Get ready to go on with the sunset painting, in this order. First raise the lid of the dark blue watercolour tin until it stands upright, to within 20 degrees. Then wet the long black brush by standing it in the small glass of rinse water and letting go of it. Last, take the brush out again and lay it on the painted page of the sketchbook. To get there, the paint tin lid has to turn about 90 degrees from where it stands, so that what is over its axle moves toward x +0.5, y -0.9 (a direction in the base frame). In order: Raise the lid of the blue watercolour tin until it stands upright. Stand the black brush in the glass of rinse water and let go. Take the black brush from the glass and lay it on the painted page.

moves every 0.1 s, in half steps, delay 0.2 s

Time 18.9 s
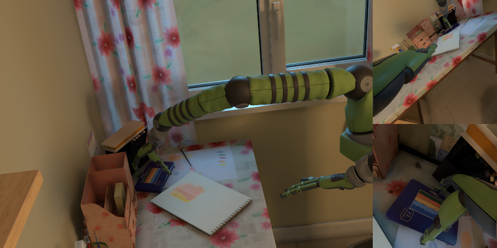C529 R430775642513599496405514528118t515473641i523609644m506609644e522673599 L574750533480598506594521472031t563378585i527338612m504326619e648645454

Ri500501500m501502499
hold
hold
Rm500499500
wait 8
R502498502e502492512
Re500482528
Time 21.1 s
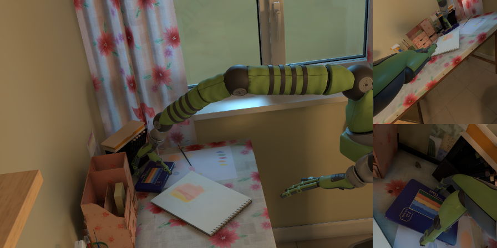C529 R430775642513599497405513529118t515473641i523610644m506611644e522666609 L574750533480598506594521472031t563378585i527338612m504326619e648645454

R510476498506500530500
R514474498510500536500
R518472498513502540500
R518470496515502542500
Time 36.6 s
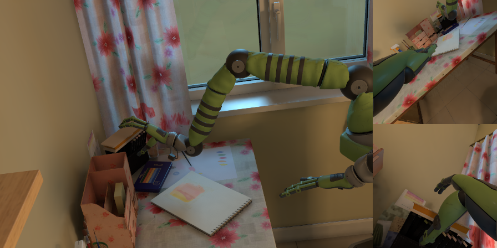C529 R415736647411537527465407511118t516472641i523610644m506610643e527662637 L572752538480598506594521472031t563378585i527338612m504326619e644647456

R570522477487498454500 L459536617500498502500e401552585
R572524477485498454500 L458538621e403554597
R568526477485498452500 L458540623
R558526481485498452500 L458540623
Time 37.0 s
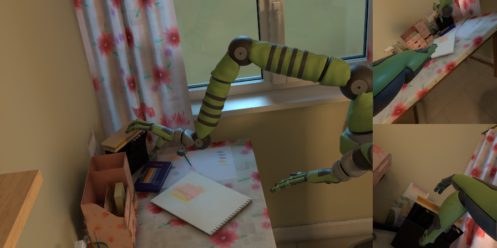C529 R426742643422558523444419516118t516472641i523610644m506610643e532649638 L565758555480598506594521472031t563378585i527338612m504326619e628655469

R546524485487498452500 L458540623500498500500
R528524492487498452500 L460538621
R514524496487498452500 L459536617
R502524500485500452500 L465532602
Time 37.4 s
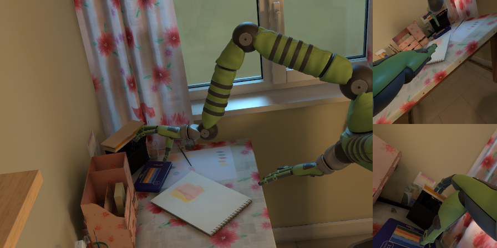C529 R435747640439578517425437521118t516472641i523610644m506610643e536639638 L558764575481598506594520473031t563378585i527338612m504326619e616664485

R498522502485500452500 L471526586
R496524502485500452500 L479520564
R496524502487500452500 L487514544
R492528504487500452500 L492508526500498502500
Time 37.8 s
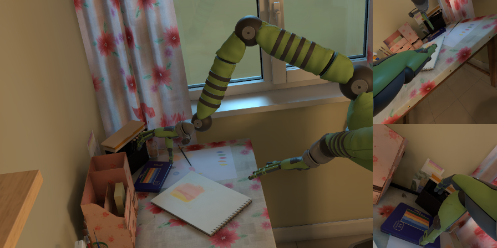C529 R436752640459591512413458524118t516472641i523610644m506610643e538636636 L553769588481598505594520473031t563378585i527338612m504326619e609670499

R486532504485500452500
R474538506485500458500
R460538507488500464500
R456542507492500472500
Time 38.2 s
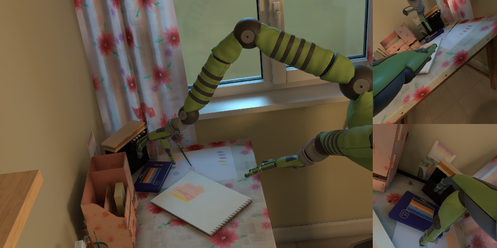C529 R436759641485599505405484527118t516472641i523610644m506610643e533639626 L551770593480598505594521474031t563378585i527338612m504326619e608672502

R460544505496498478500
R474544502498500484500
R488542504
R496530502
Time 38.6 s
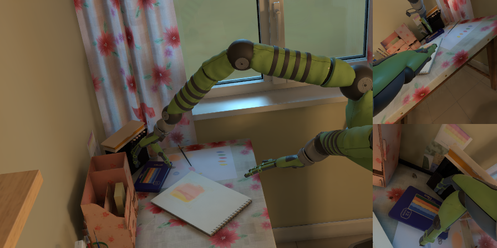C529 R429767642502600499404502527118t516472641i523610644m506610643e526654612 L551770593480598505594521474031t563378585i527338612m504326619e608672502

R502516502500500500500
hold
hold
R502498500
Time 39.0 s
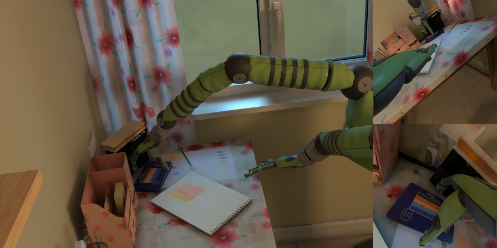C529 R428771642504600499404504527118t516472641i523610644m506610643e524658612 L551770593480598505594521474031t563378585i527338612m504326619e608672502

hold
R502496500
hold
hold
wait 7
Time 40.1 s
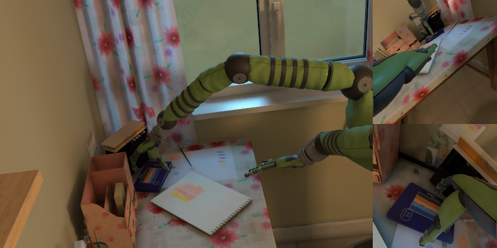C529 R428771642504600499404504527118t516472641i523610644m506610643e524658612 L551770593480598505594521474031t563378585i527338612m504326619e608672502

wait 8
R502504500
R504512500
R504520502
R504522502
R504520502
R504518500
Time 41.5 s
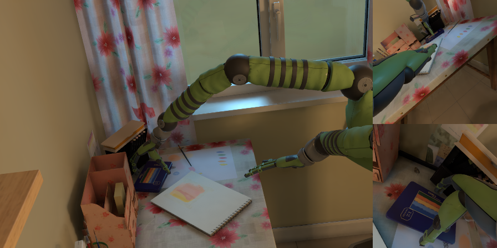C529 R428774642504600499404504527118t516472641i523610644m506610643e524660612 L551770593480598505594521474031t563378585i527338612m504326619e608672502

hold
hold
hold
hold
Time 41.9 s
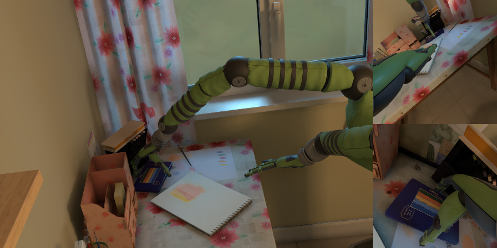C529 R429776642504600499404504527118t516472641i523610644m506610643e523662613 L551770593480598505594521474031t563378585i527338612m504326619e608672502

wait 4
Rt499511502i500495500m500494500
R502498500
Rt500509501m500494500
Rt500501500i500496499m500499500
Rt500505501i500497500m500497500
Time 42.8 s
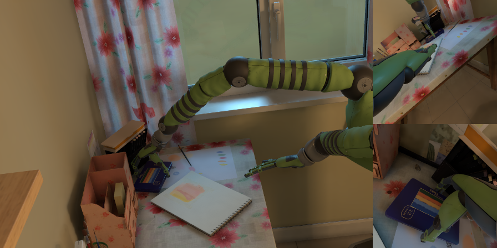C529 R429777642504600499404504527110t515482642i523606644m506606643e523662613 L551770593480598505594521474031t563378585i527338612m504326619e608672502

Rt500514503i500493501m500494500
Rt500522504i499488503m500492501
Rt500522503i499485502m500490501
hold
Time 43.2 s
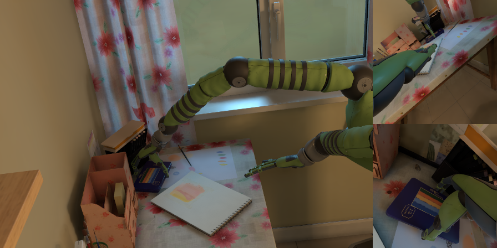C529 R429777642504600499404504527107t515484643i523606644m506606643e523662613 L551770593480598505594521474031t563378585i527338612m504326619e608672502

hold
Rt501519502
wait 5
R502480500i499482502m499487500 L488504510
R504462500 L470512524e490512536
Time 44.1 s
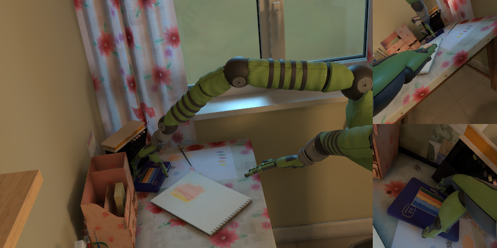C529 R429776642504600499404504527107t515486644i523608644m506608644e523662613 L551770593480598505594521474031t563378585i527338612m504326619e608672502

R512444496 L445524545e485524562
R526438490 L425532561
R546450477 L407538573
R566468469t500516501m500486500 L399540577
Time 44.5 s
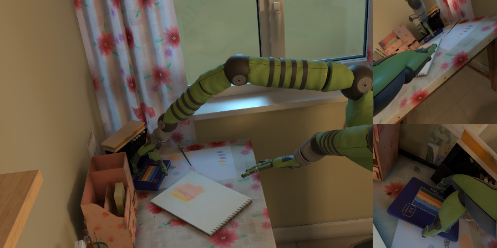C529 R430770642504600499404504527107t515487645i523608644m506609644e525656612 L544774599480598505594520474031t563378585i527338612m504326619e606675510

R578484461 L399536573502502502500
R585490459 L403530565
R587494457 L411520551
R587494457 L421512541
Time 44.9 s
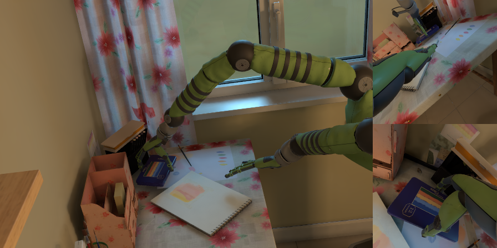C529 R440767637503600499404504527107t515487645i523608644m506609644e530643613 L528780610481598505594520474031t563378585i527338612m504326619e605683527

R587496457 L436504527
R585496457 L452500519
R583496459t499515501i500480502 L472498508
R578496463 L486498504
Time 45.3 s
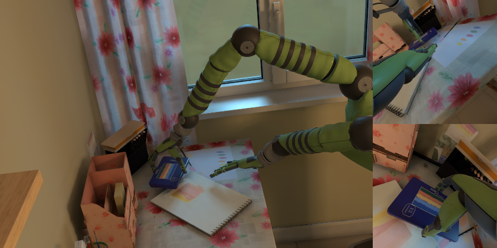C529 R454767630503600499404504527107t515487645i523608644m506609644e535634618 L516782616481598506594520473031t563378585i527338612m504326619e605689538

R564496469
R548496475
R530496486
hold
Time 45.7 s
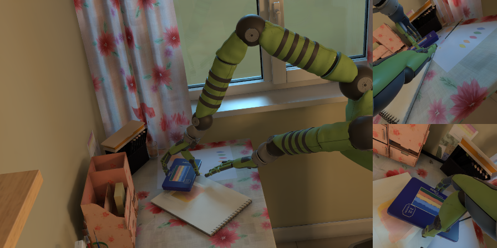C529 R464766624504600499404504527107t515487645i523608644m506609644e538629620 L514782616480598506594521473031t563378585i527338612m504326619e606690540

hold
hold
hold
Rt500522501i498475502m500483500 L494498500
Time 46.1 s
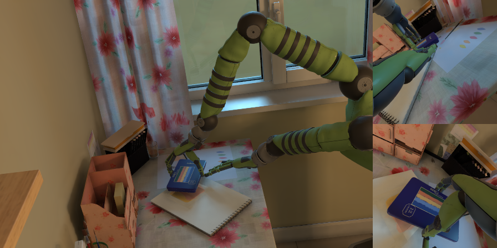C529 R466767624504600499404504527107t515487645i523608644m506609644e539628620 L514782616480598506594521474031t563378585i527338612m504326619e606690540

Rt500523501i498474502 L484498502
Rt500524501 L478500504
Ri499474502 L480500504
L484498504
L488496504
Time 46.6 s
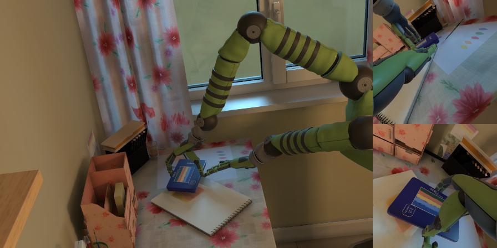C529 R466766624504600499404504527106t515487645i523608644m507609643e539628620 L511782617480598506594521473031t563378585i527338612m505327620e606692543

R506496500498500498500 L492498502
R506494500498500494500t500522501i498472502m499481500 L496500500m499497496
R506494500496500490500
R506492498496500488500 L500500496m500495494
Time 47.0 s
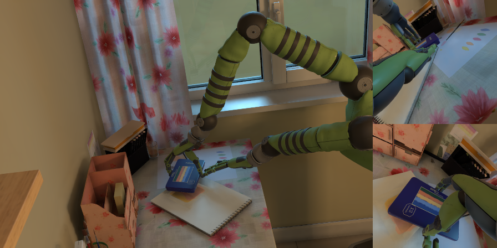C529 R465766624504600499404504527106t514489645i523609644m507610643e539628620 L509782618479598506594522473029t563378585i527338612m504330623e607693545

R504494500496500488500 L500498498
R504494498498500488500 Lm499492491
R504494500498500488500 Lm499493492
R504492500496500486500 Lm499493491
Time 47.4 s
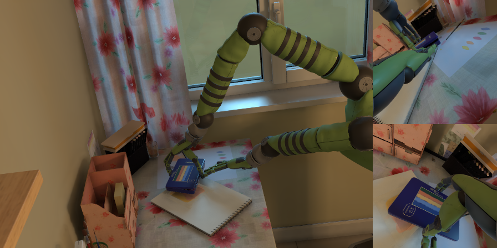C529 R465765624510599497404511527107t514488645i523609644m506610643e538628615 L509783618480598506594521473029t563378585i527338612m505330623e607693545

R504492500496500484500 Lm499492491
R502490500496500484500e489520434 Lm499493492
R504492498496500486500t501521501i499471502e489522442
R506492498498500488500e491518456 L500494496m499492491
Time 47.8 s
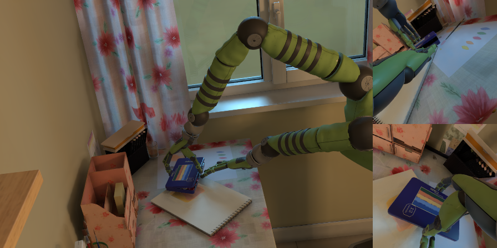C529 R465764624518598495405518526107t514488645i523609644m506610643e537629606 L509783618480598506594521473029t563378585i527338612m504329622e607694545

Re494514472
Lm499491490
R510500498498500496500 Lm499491489
Lm499491488
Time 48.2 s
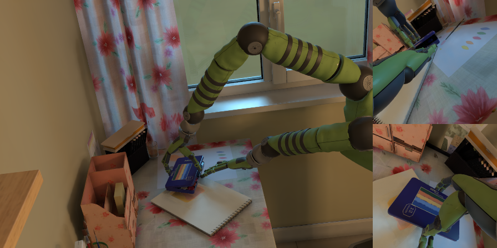C529 R465763624521598494406521526107t514488645i523609644m506610643e537630601 L509783618480598506594521473030t563378585i527338612m504328621e607693545

hold
R510502498 Lm499491488
Rt502516501i498476502m500484501 L502494496
Rt502513501i498478502m500486501 L506496496
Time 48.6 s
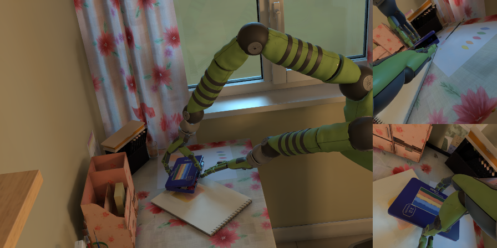C529 R464763624521598494406522526107t514488645i523609644m506610643e537630601 L509783618480598506594521473031t563378585i527338612m504327619e607693545

Rt501511501i498480502 L510498494m500491489
Rt500510501 L514500494
Rt500509500i499482502 L518500492
Rt500509500 L522500492m500494491
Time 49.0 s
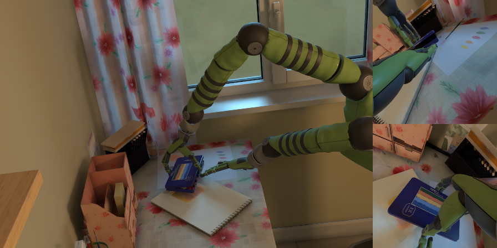C529 R465763624521598494406522526107t515488645i523610644m507610643e537631601 L510784617479598506594521474033t563378585i527338612m504322615e607693544

Rt500508501i499484503 L528500492
Ri499483503 L534498492m500498497
Ri499484502m500489501 L532498492m500501501
Ri500488501 Lm500504506
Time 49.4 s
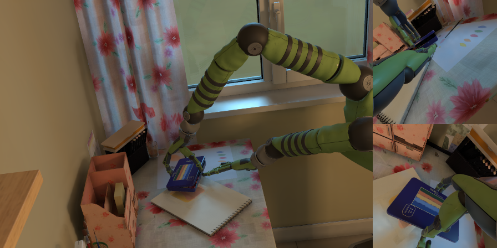C529 R466763624522597494406523526106t515485644i523606645m507606644e537631601 L514784616480598506594521474035t563378585i527338612m504318609e606691540

Rm500492500 Lm500506508
L506498498m500506507
Rm499493500 Lm500504504
Ri499489501
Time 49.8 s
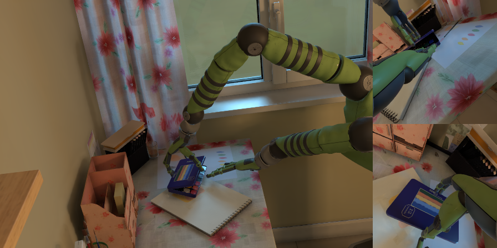C529 R465763624522597494406523526106t515484644i523605645m507605644e537631601 L516784615480598506594521474032t563378585i527338612m504325617e605690538

R500498502 L506496498
R488498508 L520490492
R470498518 L540482483
R446498529 L564470461
R430498537 L583462439
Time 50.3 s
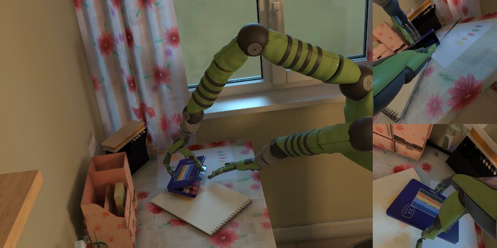C529 R464763625522597493406523526107t515483644i522605644m506605644e536632601 L519783614480598506594521474031t563378585i527338612m504326618e605688535

R421498541 L589454413
R419498543 L589450397
R417498545t499512501i500490501m500494500e464580510 L585450387
R417498545 L583450383
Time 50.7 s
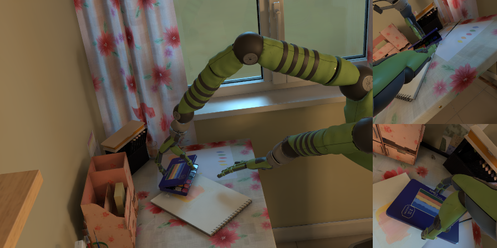C529 R453764630523597493406524526107t515483644i522605644m506605644e531642601 L530778605479598506594522474031t563378585i527338612m504326618e605679518

R417498543 L583450383
R419498541 L583450381
R428502539 L583450381
R442508533 L583450381
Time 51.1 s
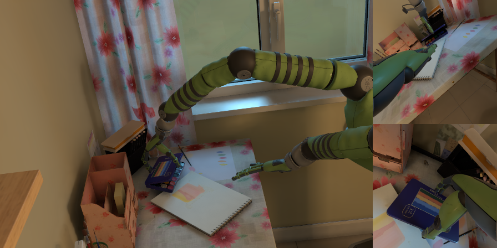C529 R440764637523597494406524526106t514485644i523606644m506606644e525655604 L542770587479598507594522474031t563378585i527338612m504326618e610670497

R462518522 L583450381
R476524514 L581450383e573436395
R488528506 L579450383e581434401
R496530502 L577452387e585434409
